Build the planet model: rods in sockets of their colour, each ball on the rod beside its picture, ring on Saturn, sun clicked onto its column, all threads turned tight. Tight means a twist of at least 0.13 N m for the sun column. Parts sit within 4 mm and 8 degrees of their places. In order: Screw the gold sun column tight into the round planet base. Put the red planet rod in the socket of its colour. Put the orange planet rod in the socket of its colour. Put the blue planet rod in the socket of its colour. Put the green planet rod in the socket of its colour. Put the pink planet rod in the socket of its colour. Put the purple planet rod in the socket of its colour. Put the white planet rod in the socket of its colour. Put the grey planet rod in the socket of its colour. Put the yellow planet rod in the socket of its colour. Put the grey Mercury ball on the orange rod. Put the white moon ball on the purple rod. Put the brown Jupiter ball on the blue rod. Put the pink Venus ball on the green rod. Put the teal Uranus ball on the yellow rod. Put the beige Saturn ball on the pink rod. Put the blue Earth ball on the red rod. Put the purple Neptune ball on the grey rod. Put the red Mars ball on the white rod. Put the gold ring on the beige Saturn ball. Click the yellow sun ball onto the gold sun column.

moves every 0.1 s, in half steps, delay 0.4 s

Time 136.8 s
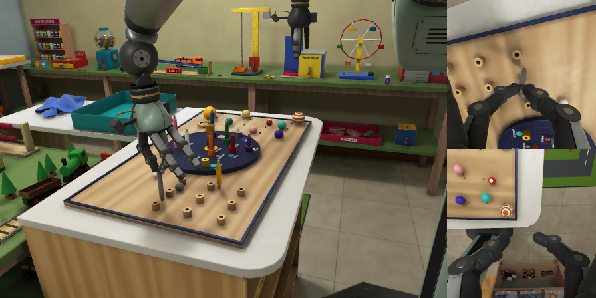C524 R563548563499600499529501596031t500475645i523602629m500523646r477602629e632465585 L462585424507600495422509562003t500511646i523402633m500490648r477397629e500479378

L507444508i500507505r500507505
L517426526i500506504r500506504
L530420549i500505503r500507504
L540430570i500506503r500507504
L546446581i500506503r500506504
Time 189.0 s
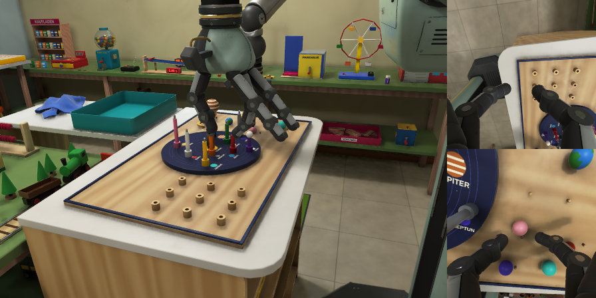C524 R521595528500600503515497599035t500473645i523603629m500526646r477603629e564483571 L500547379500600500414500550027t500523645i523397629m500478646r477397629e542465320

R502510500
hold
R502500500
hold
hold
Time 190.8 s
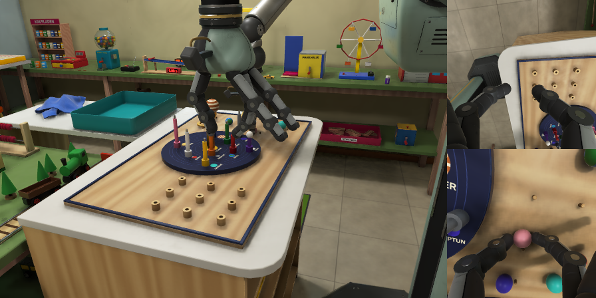C524 R521603527500600503515497599022t500480645i523603629m500520647r477602629e562488570 L500547378500600500414500550027t500523645i523397629m500478646r477397629e542465320

R498420491500510500500i500494505r500493505
R491412484500512500500i500494504r500493504
R483414474500514500500i500496503r500494504
R471424461500516500500i500497502r500494504
R460438449500520498500i500497502r500493504
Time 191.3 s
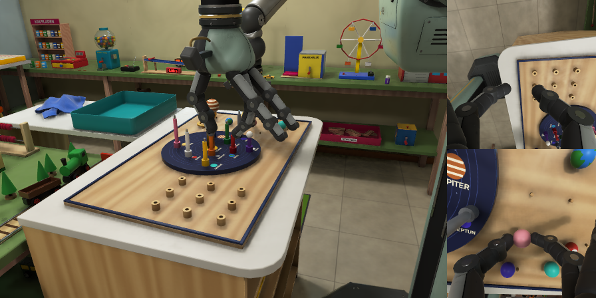C524 R521594527500600503518497598020t500481645i523594636m500518646r477594637e563485571 L500547379500600500414500550027t500523645i523397629m500478646r477397629e542465320

R452454437500522498500i500499501r500496502e446462437
R449472430500522500500e444462429
R449484430500522500500r500498501e446480429
R453494435500520500500
R462504449500516502500
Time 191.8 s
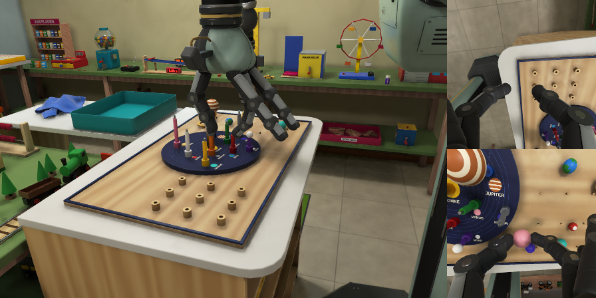C524 R513574516501600503533497594019t500481645i523588641m500518646r477584643e560474566 L500547379500600500414500550027t500523645i523397629m500478646r477397629e542465320

R475514466500512502500
R489518483498508502500
R497516495
R502510502
R503504503
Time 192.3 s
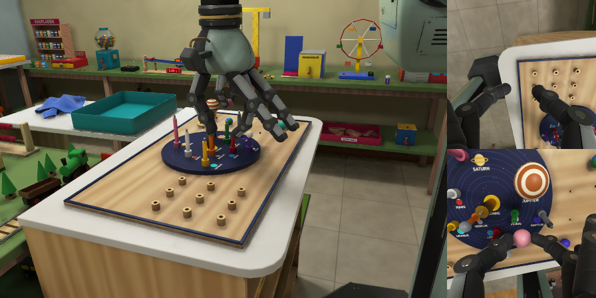C524 R501572499502600503550497587019t500481645i523588641m500518646r477581644e546470548 L500547378500600500414500550027t500523645i523397629m500478646r477397629e542465320

hold
hold
hold
hold
hold
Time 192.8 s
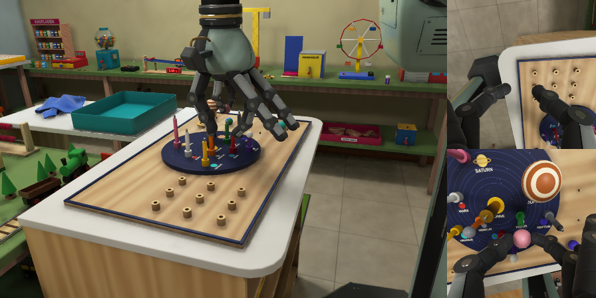C524 R499575498502600502552498585019t500481645i523588641m500518646r477581644e544473547 L500547378500600500414500550027t500523645i523397629m500478646r477397629e542465320

hold
R503498503
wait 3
R502514500t500516493i500502499m500477490
R502528498t500519492m500473488
R502528498502500498500
R502518500m500473487r500499500
R502510500
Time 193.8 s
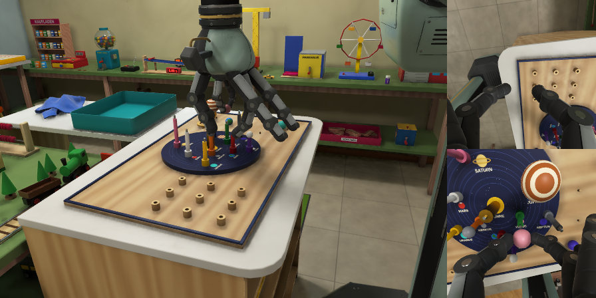C524 R499575498501600502552498585019t500481645i523588641m500518646r477581644e545473547 L500547378500600500414500550027t500523645i523397629m500478646r477397629e542465320

R504506501
R503506503r500498501
R503504503
hold
R502502500
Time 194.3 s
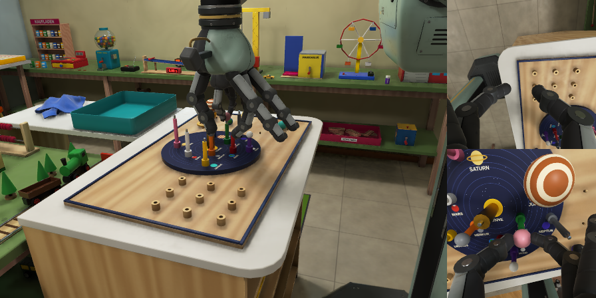C524 R499581498502600503552496585018t500482644i523589640m500518646r477580644e543476545 L500547378500600500414500550027t500523645i523397629m500478646r477397629e542465320

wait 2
R503504503t500522490m500468483r500501499
R503510503t500530483m500457472
R503514503t500531483m500456471
R503514503m500456471
R503514503t500531483r500499500
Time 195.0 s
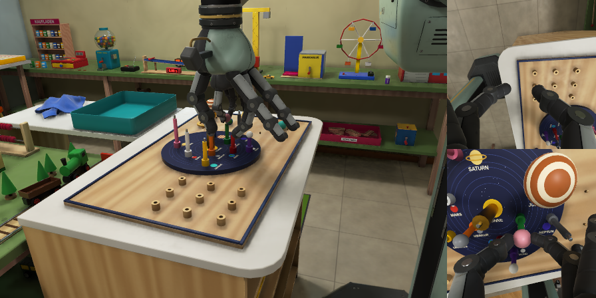C524 R499582498502600503552496585018t500482644i523589640m500518646r477578645e543477545 L500547378500600500414500550027t500523645i523397629m500478646r477397629e542465320

R503512503
R503512503
hold
hold
R503506503t500516493m500474489
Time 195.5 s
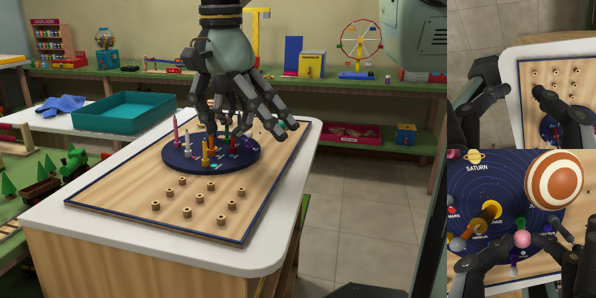C524 R499584498502600503552497585017t500483644i523589640m500518645r477578645e542478545 L500547378500600500414500550027t500523645i523397629m500478646r477397629e542465320

R503500503t500499500m500499500
R503500503m500500501
Rm500501500
R503498503t500500499
R503494503t500499500i500501499m500500499r500502499
R502478500t500494500i500502498m500504500r500505498
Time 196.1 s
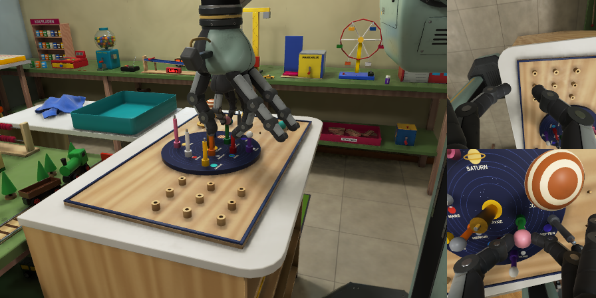C524 R499584498502600503552497585019t500482644i523589640m500519646r477577645e542478545 L500547378500600500414500550027t500523645i523397629m500478646r477397629e542465320

R505460503t500489501i500508494m500509500r500514493
R528452522498502502500i500510492m500508501r500515492
R552456542498504500500t500494501i500510492m500505501r500513492
R570478556500506500500i500507494r500512491e548482561
R577504561500506500500t500499500r500510493e552498564
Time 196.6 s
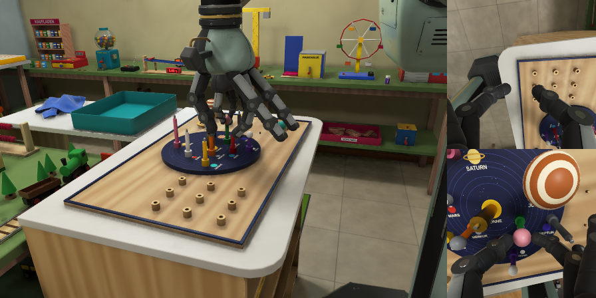C524 R499582498502600503552496585024t500479644i523589640m500521646r477579644e543477545 L500547378500600500414500550027t500523645i523397629m500478646r477397629e542465320

R579520562500506500500e556510565
R579526562500506500500r500504497e558516562
R577528561500506500500i500501499e561516558
R577530561500506498500
R577534561500504498500
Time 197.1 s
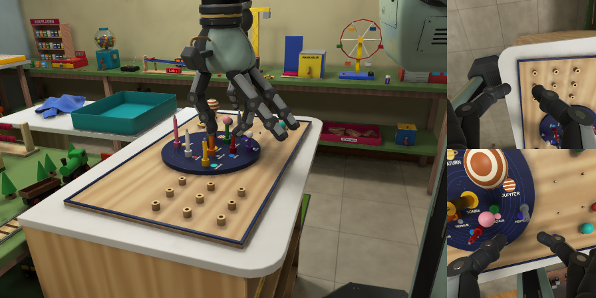C524 R513575509502600502555497583040t500471645i523601630m500529647r477598633e554472559 L500547379500600500414500550027t500523645i523397629m500478646r477397629e542465320

R575536559500504500500
R568538553500506500500
R559538547
R544536534500504500500
R526530520e528532514
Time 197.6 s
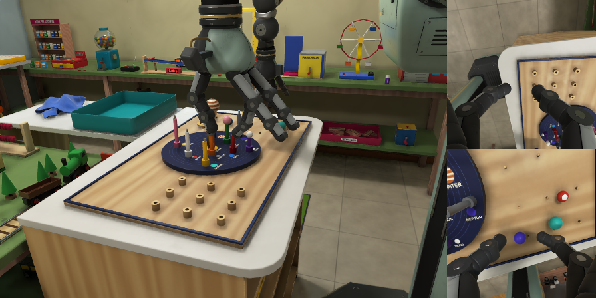C524 R533583526502600502559497580041t500470645i523602629m500529647r477602629e572477576 L500547378500600500414500550027t500523645i523397629m500478646r477397629e542465320

R512516509e513526507
hold
hold
hold
hold
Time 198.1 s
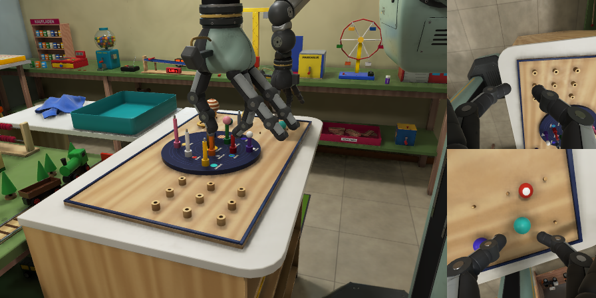C524 R547593537502600502563497578041t500470645i523602629m500529647r477602629e587486584 L500547379500600500414500550027t500523645i523397629m500478646r477397629e542465320

R502500500
R502510500
R502528500
R502536498
R500532500
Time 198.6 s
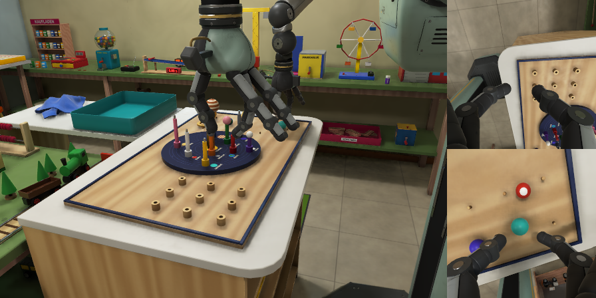C524 R547594537502600502563497578041t500470645i523602629m500529647r477602629e588487585 L500547379500600500414500550027t500523645i523397629m500478646r477397629e542465320

R500522500e496520499
R502514500e502520500
R502506498e502512502
Re498504500
R502500500
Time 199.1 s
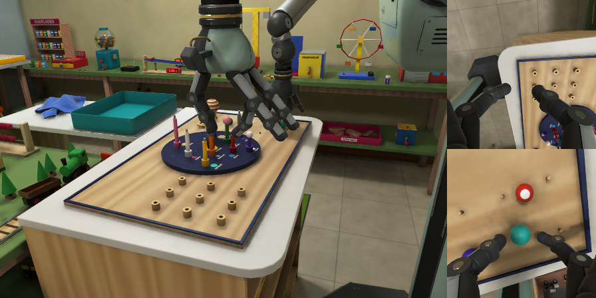C524 R547601537502600502563497578041t500470645i523602629m500529647r477602629e586490584 L500547379500600500414500550027t500523645i523397629m500478646r477397629e542465320

hold
hold
hold
hold
R502498498
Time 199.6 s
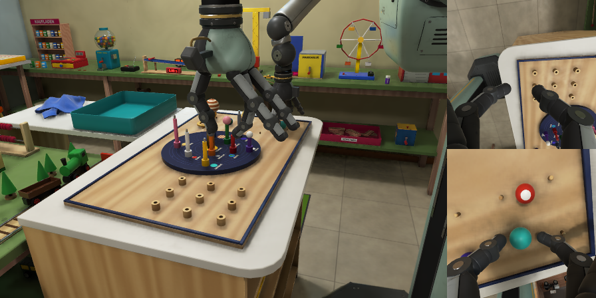C524 R547603537502600502563497578041t500470645i523602629m500529647r477602629e586493584 L500547379500600500414500550027t500523645i523397629m500478646r477397629e542465320

hold
R500498498
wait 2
Rt500502500m500497500
Rt500505500m500494500
hold
Rt500505500m500494500
Rt500505500m500494500
Rt500505500m500494500
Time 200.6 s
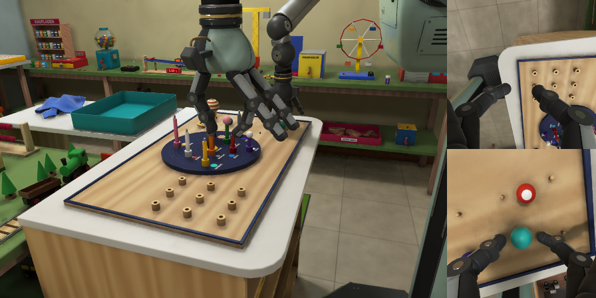C524 R547603537502600502563497578040t500470645i523602629m500528647r477602629e586493584 L500547379500600500414500550027t500523645i523397629m500478646r477397629e542465320

Rt500505500m500494500
Rt500502499i500500501m500495498
Rt500506498i500497503m500489496r500498502
Rt500510496i500494505m500483493r500494505
R500496498i500494505r500492506
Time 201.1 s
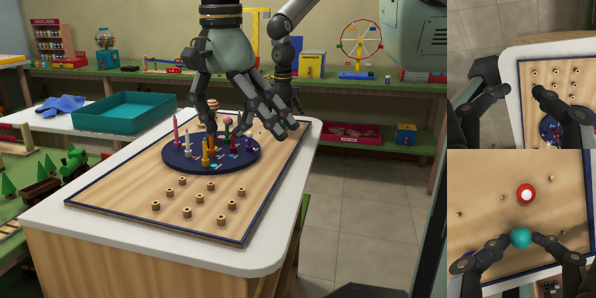C524 R547603537502600502563497578026t500476645i523602629m500521647r477602629e586493584 L500547379500600500414500550027t500523645i523397629m500478646r477397629e542465320

R496476491500504500500t500512496i500494505m500483493r500493506
R486456479500508500500i500494505m500483494r500494505
R464448456500516500500t500511497i500493505r500493504
R445452433500524500500i500493505
R437456421500526500500i500494504
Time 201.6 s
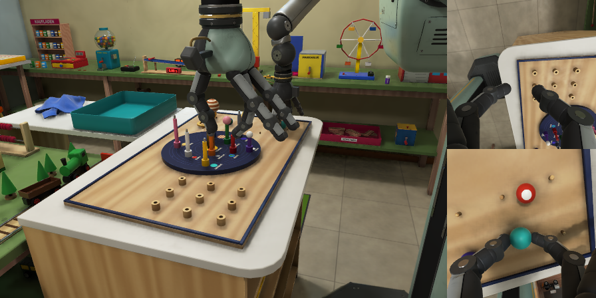C524 R547603537502600502563497578024t500477645i523599632m500519647r477599632e586493584 L500547379500600500414500550027t500523645i523397629m500478646r477397629e542465320

R434460418500528500500i500494504
R436462419500528500500e412466432
R437464419500528500500e416456423
R436466419500528500500e425462421
R436468419500528500500e434466418
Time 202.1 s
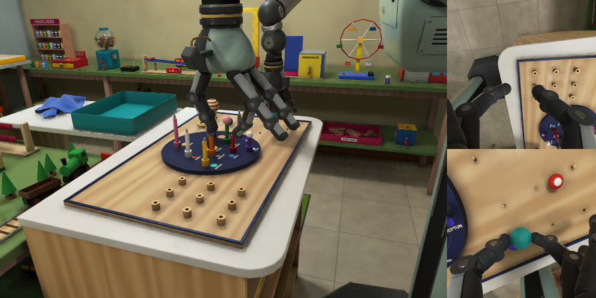C524 R536591523502600501575497566024t500478645i523589640m500519647r477585642e572488577 L500547379500600500414500550027t500523645i523397629m500478646r477397629e542465320

R435466421500528502500e442470418
R433468420500528502500e448482419
R435470421498528500500e453478412
R436470419498530502500e458474407
R435470421500528502500
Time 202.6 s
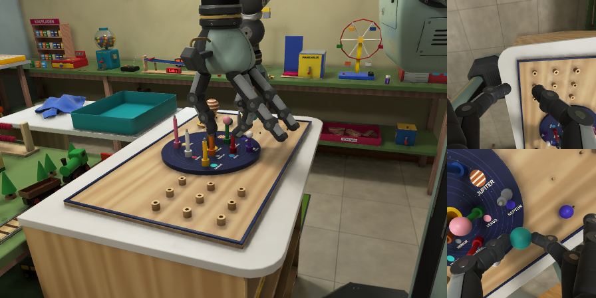C524 R518581500504600501590496544024t500478645i523585642m500519647r477584643e550478557 L500547378500600500414500550027t500523645i523397629m500478646r477397629e542465320

R437474421500528502500
R439478424500526502500
R445484431500524500500e478500403
R458496448500518500500e487494417
R472504467500512502500e491504445
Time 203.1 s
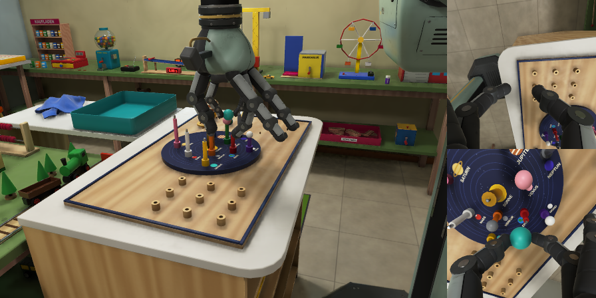C524 R499573478504600500598497519024t500478645i523585642m500519647r477584643e538472533 L500547378500600500414500550027t500523645i523397629m500478646r477397629e542465320

R489508485e494512472
R498510500500502502500e496510489
hold
R503502503
hold
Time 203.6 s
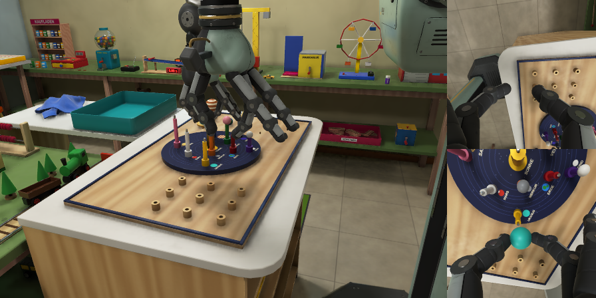C524 R486571461504600499600496499024t500478645i523585642m500519647r477584643e533472512 L500547378500600500414500550027t500523645i523397629m500478646r477397629e542465320

hold
hold
hold
hold
hold
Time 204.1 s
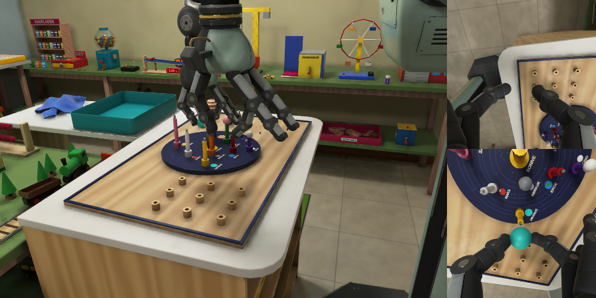C524 R485572461503600499600497498024t500478645i523585642m500519647r477584643e533473511 L500547378500600500414500550027t500523645i523397629m500478646r477397629e542465320

hold
R503498503
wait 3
R503518503t500516494i500501499m500476490r500506496
R503536503t500519492m500472487
R503532503r500505497
R503518503i500498501m500471487
R504510501i500497502
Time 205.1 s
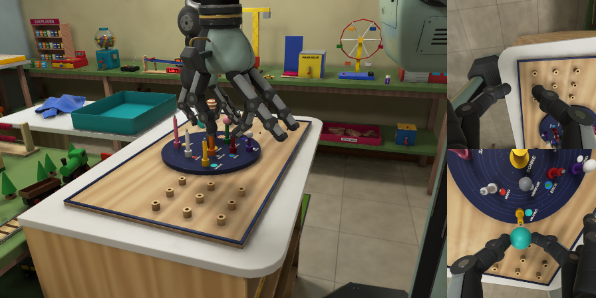C524 R485572461503600499600497498024t500478645i523585642m500519647r477584643e533473511 L500547378500600500414500550027t500523645i523397629m500478646r477397629e542465320

R504506501
R502504500
R502504502
Ri500501499
hold
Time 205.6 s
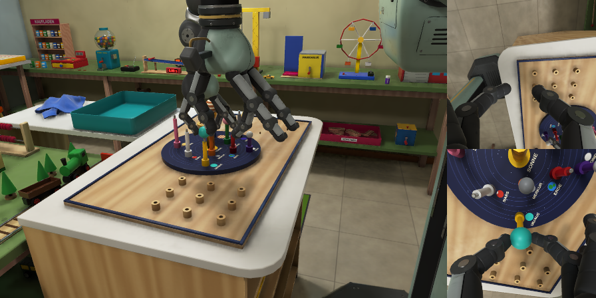C524 R485579461503600499600497498023t500479644i523585642m500519647r477587641e532478511 L500547378500600500414500550027t500523645i523397629m500478646r477397629e542465320

R504502501
Ri500498501
Rt500522491m500466483
R504504501t500531485m500455471
R504510501t500532483m500454469
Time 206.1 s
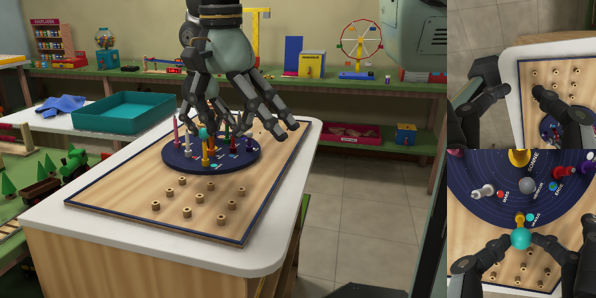C524 R485580461503600499600497498023t500479644i523583643m500519647r477589640e532478511 L500547378500600500414500550027t500523645i523397629m500478646r477397629e542465320

R504514501
R502514500m500453469
R502514500
R503512503
R505512503
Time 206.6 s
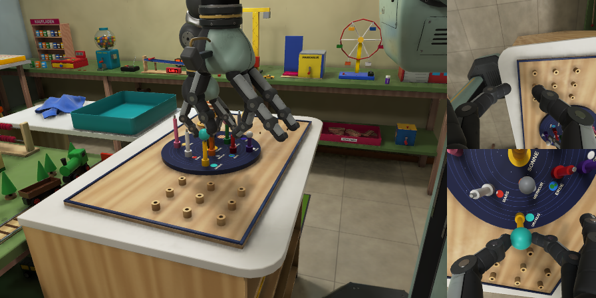C524 R485581461503600499600497498022t500479644i523581644m500519646r477589640e532479511 L500547378500600500414500550027t500523645i523397629m500478646r477397629e542465320

hold
R503512503
hold
Rt500523490m500462480
R503506503t500508497m500485495
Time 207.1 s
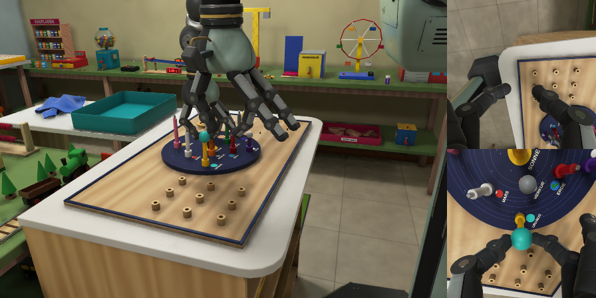C524 R485583461503600499600497498021t500480643i523581644m500519646r477589640e531480510 L500547378500600500414500550027t500523645i523397629m500478646r477397629e542465320

R502500502t500499500m500500501
R502498502
Rm500501500
R503498503t500499500
R503494503t500498500m500502499
R504476501t500492500i500507496m500507499r500505497
R505454505t500486501i500512492m500512499r500506496
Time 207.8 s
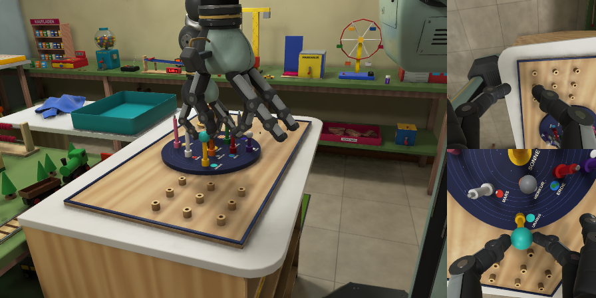C524 R485582461503600499600497498026t500478644i523581644m500521647r477589640e531480510 L500547378500600500414500550027t500523645i523397629m500478646r477397629e542465320

R511436527500502500500t500488501i500516489r500511491
R519430553t500493501i500513491m500506500r500509493
R526444579500502500500i500510493r500509493
R531464595500504500500i500506495e529468584
R534480601i500504497e533478585
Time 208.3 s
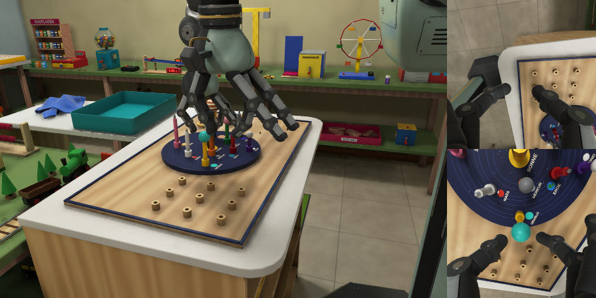C524 R486576462503600499600497498042t500470644i523588640m500530646r477592638e532477511 L500547378500600500414500550027t500523645i523397629m500478646r477397629e542465320

R534488601500504500500r500502498e536486581
R534494601i500504497
R534496601500504498500i500503497
R533500603i500502498r500503497
R533502603500504500500
